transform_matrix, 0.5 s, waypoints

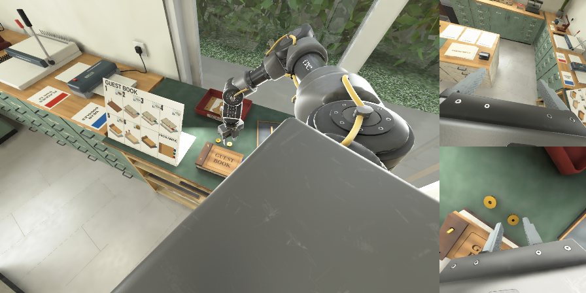R 420 -457 43, 0 1 -100, -24 -97 0, 42. L 398 563 626, 79 26 -56, 31 -95 0, 110. Base. Head -46 56. Camera 99 -51 754, 39 -40 -83, -72 -69 0
right matrix: 0.972 -0.237 -0.003 0.420 -0.237 -0.972 0.005 -0.457 -0.004 -0.004 -1.000 0.043; gripper: 0.042
left matrix: 0.533 0.308 0.788 0.398 0.169 -0.951 0.258 0.563 0.829 -0.004 -0.559 0.626; gripper: 0.110
base: 0.000 0.000 0.000
head: -0.806 0.977

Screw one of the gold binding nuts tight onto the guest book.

right matrix: 0.972 -0.236 -0.003 0.420 -0.236 -0.972 0.005 -0.457 -0.004 -0.004 -1.000 0.014
left matrix: 0.533 0.308 0.788 0.398 0.169 -0.951 0.257 0.563 0.829 -0.004 -0.559 0.626
head: -0.804 0.976
